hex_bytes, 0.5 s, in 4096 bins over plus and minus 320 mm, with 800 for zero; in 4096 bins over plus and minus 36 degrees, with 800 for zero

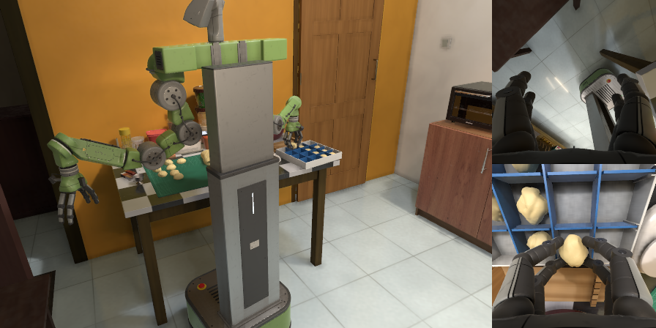R 256 698 1942, 0 100 -1, -85 0 -53, 26, tips 19 -22 147, 18 20 147, -18 21 146, -18 -20 146. L -643 616 1092, 0 100 0, 21 0 98, 126, tips 18 74 147, 18 -74 147, -18 -74 147, -18 74 147. Base. Camera 754, -2 39 92, 100 4 0

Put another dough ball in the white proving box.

7FD803838800800800CEE800800800800800800800800800800800800800800800800800800000800800800800800800800800800800800800800800800
